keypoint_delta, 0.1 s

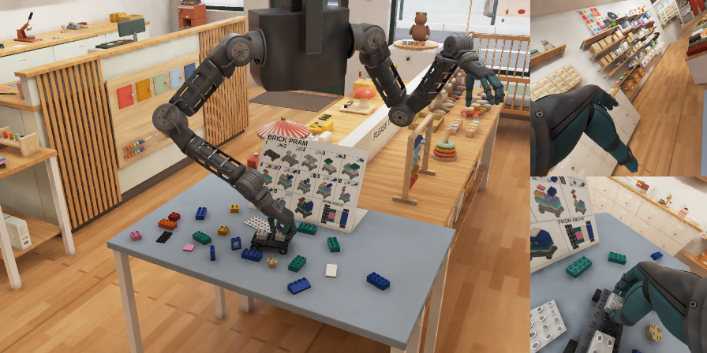R 36 901 1480, -4 98 18, 96 8 -27, 26, tips 14 26 124, 24 66 126, 6 67 125, -10 43 56. L 675 492 1581, 10 94 -33, -30 34 89, 96, tips 15 12 123, 21 -106 124, 4 -106 125, -13 -107 122. Base. Camera 959, -1 42 91, 100 2 0

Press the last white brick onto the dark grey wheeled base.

R491502516528506471500499479t503527491i498484495m500488495r500500500 L500500500 B500500500
